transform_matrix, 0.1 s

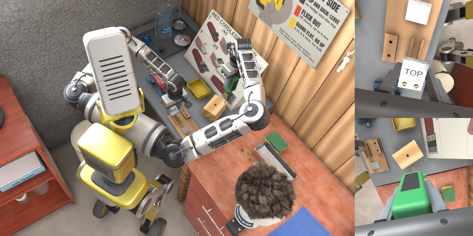R 473 -233 280, -1 0 -100, 90 -43 0, 42. L 342 -38 66, 0 0 -100, -90 44 0, 45. Base. Camera -422 -445 1383, 47 24 -85, 52 -85 5
right matrix: 0.429 0.903 -0.005 0.473 0.903 -0.429 -0.001 -0.233 -0.003 -0.004 -1.000 0.280; gripper: 0.042
left matrix: -0.444 -0.896 0.002 0.342 -0.896 0.444 -0.001 -0.038 0.000 -0.003 -1.000 0.066; gripper: 0.045
base: 0.000 0.000 0.000

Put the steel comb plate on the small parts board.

right matrix: 0.429 0.903 -0.005 0.473 0.903 -0.429 -0.001 -0.233 -0.003 -0.004 -1.000 0.281; gripper: 0.032
left matrix: -0.444 -0.896 0.003 0.339 -0.896 0.444 -0.001 -0.045 -0.001 -0.003 -1.000 0.052; gripper: 0.036
